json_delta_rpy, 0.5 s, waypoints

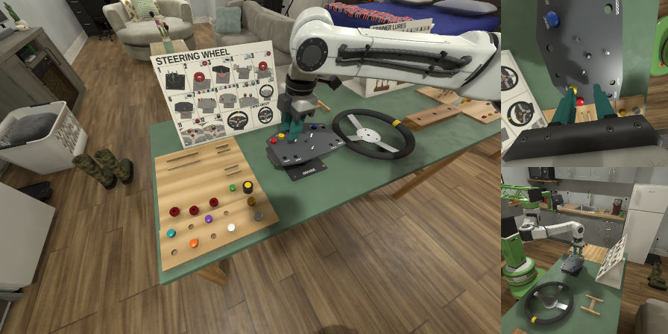R 825 -88 132, 0 0 -100, -100 0 0, 34. Base. Camera 512 166 447, 58 -24 -78, -39 -92 0

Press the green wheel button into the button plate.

{"arm": {"position": {"x": -35.9, "y": 158.0, "z": -33.7}, "rotation": {"roll": 0.1, "pitch": 0.1, "yaw": 0.1}}, "base": {"forward": -0.1, "left": 0.0, "turn_left": 0.0}}
